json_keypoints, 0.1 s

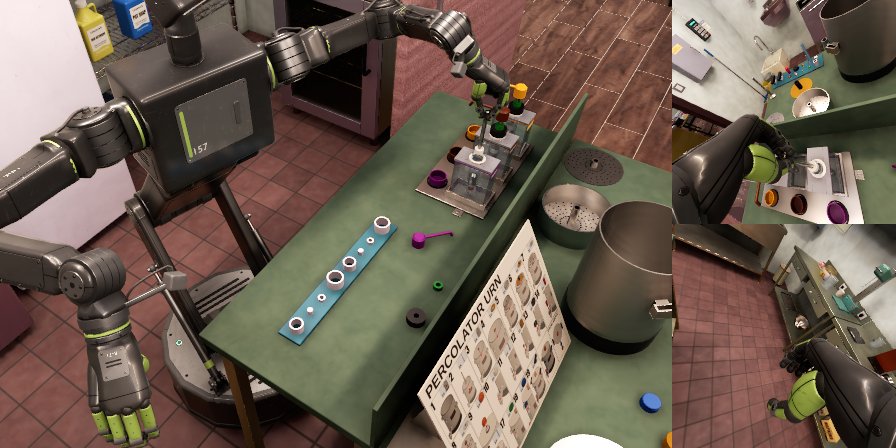R 541 -396 264, 1 0 -100, 93 -37 1, 50, tips 15 14 124, 21 79 125, 4 80 125, -12 80 122, -27 82 109. L 375 534 266, -1 4 -100, -71 -70 -2, 0, tips 15 -39 124, 23 -53 125, 6 -54 125, -10 -43 57, -22 -42 51. Base. Camera 1016 -423 1066, -54 43 -73, 63 78 -1
{"right": {"points": [540.2, -395.9, 384.4, 508.2, -383.3, 264.1, 573.7, -409.0, 264.6], "thumb": [15.0, 14.2, 124.1], "index": [21.0, 79.4, 125.2], "middle": [4.1, 79.7, 125.4], "ring": [-12.4, 79.9, 121.8], "little": [-27.2, 81.7, 109.1]}, "left": {"points": [376.8, 529.8, 386.3, 368.0, 527.1, 266.2, 382.4, 541.3, 266.5], "thumb": [14.8, -38.7, 124.4], "index": [23.4, -53.4, 124.8], "middle": [6.0, -54.5, 125.5], "ring": [-10.2, -42.9, 56.7], "little": [-22.0, -41.9, 51.4]}, "base": [0.0, 0.0, 0.000]}

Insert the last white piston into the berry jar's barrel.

{"right": {"points": [540.1, -396.0, 384.3, 508.0, -383.4, 264.1, 573.7, -409.2, 264.6], "thumb": [15.1, 14.8, 124.5], "index": [20.9, 79.7, 125.2], "middle": [4.0, 79.5, 125.4], "ring": [-12.5, 80.6, 121.7], "little": [-27.1, 81.8, 109.1]}, "left": {"points": [377.9, 530.3, 384.1, 369.0, 527.7, 264.0, 383.4, 541.6, 264.3], "thumb": [13.0, -44.9, 122.1], "index": [23.1, -51.1, 124.3], "middle": [5.8, -47.9, 122.5], "ring": [-10.6, -43.3, 56.3], "little": [-21.6, -41.9, 51.3]}, "base": [0.1, -0.1, 0.000]}
